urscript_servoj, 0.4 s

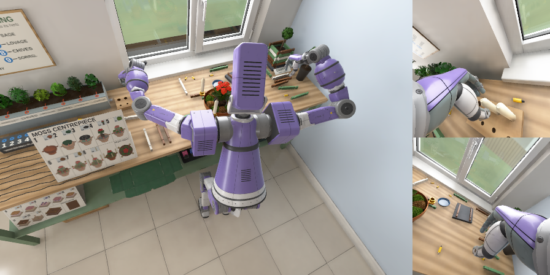R joints 41 100 24 112 102 -83 18, 423 -371 1156, 1 0 -100, 99 14 1, 22, tips 15 21 124, 15 73 125, 6 43 74, -10 40 66. L joints 109 60 -70 61 48 -77 61, 605 566 935, 0 1 -100, -50 -86 0, 38, tips 15 -20 125, 24 -73 125, 7 -74 125, -10 -40 66. Torso joints 373. Base. Camera -457 326 1947, 51 -16 -84, -16 -98 9
servoj([0.7221, 1.7426, 0.4263, 1.9471, 1.7776, -1.4434, 0.3183]) # right
rq_move(196) # right
set_thumb([0.015, 0.021, 0.124]) # right
set_index([0.015, 0.073, 0.125]) # right
set_middle([0.006, 0.043, 0.074]) # right
set_ring([-0.010, 0.040, 0.066]) # right
servoj([1.8993, 1.0515, -1.2297, 1.0637, 0.8378, -1.3370, 1.0713]) # left
rq_move(154) # left
set_thumb([0.015, -0.020, 0.125]) # left
set_index([0.024, -0.073, 0.125]) # left
set_middle([0.007, -0.074, 0.125]) # left
set_ring([-0.010, -0.040, 0.066]) # left
set_torso([0.373])
set_base([0.000, 0.000, 0.0000])

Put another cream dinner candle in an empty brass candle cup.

servoj([0.7219, 1.7437, 0.4266, 1.9466, 1.7783, -1.4428, 0.3181]) # right
rq_move(197) # right
set_index([0.015, 0.072, 0.125]) # right
set_middle([0.006, 0.044, 0.074]) # right
set_ring([-0.010, 0.040, 0.065]) # right
servoj([1.8446, 1.0483, -1.2310, 1.0578, 0.8313, -1.2857, 1.1024]) # left
rq_move(155) # left
set_ring([-0.010, -0.041, 0.065]) # left
